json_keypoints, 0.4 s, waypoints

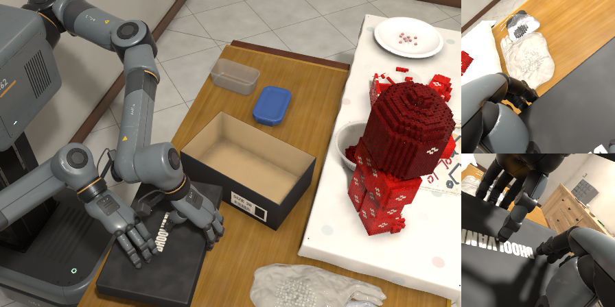R 508 -233 150, 22 -11 -97, 88 -40 24, 96, tips 16 -13 121, 29 106 123, 6 107 125, -18 107 121. L 617 -177 151, -23 -3 -97, -97 -9 24, 81, tips 17 -1 123, 28 -98 124, 6 -98 124, -17 -97 121. Camera 884 -712 1102, -20 63 -75, 95 32 1
{"right": {"points": [482.5, -220.0, 266.6, 457.2, -209.8, 136.1, 559.6, -256.6, 164.2], "thumb": [16.4, -13.0, 121.4], "index": [29.1, 106.0, 123.5], "middle": [5.6, 107.0, 124.6], "ring": [-18.0, 106.8, 121.1]}, "left": {"points": [645.0, -173.3, 267.5, 568.3, -181.8, 162.8, 665.7, -172.8, 139.1], "thumb": [16.8, -1.0, 123.4], "index": [28.3, -98.2, 123.9], "middle": [5.6, -98.1, 124.0], "ring": [-17.1, -97.2, 121.0]}}

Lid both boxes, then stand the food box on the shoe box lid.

{"right": {"points": [514.2, -162.0, 314.9, 490.9, -164.1, 185.6, 593.4, -180.7, 211.8], "thumb": [21.4, -3.9, 123.7], "index": [29.1, 105.9, 123.5]}, "left": {"points": [657.8, -76.9, 310.4, 590.8, -105.7, 206.1, 667.8, -78.3, 183.6], "thumb": [16.8, 1.0, 123.0], "index": [27.2, -87.6, 125.0], "middle": [5.6, -90.1, 125.0], "ring": [-16.1, -91.2, 121.0]}}
